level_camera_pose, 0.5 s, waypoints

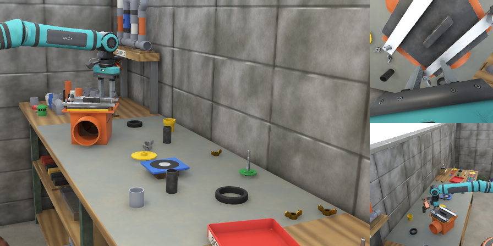R -330 355 1937, 0 100 0, -86 0 51, 46. Camera 547, 1 24 97, 100 -2 0
R417589734500600500414500551046

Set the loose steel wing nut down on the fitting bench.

R426589742500600500414500552046
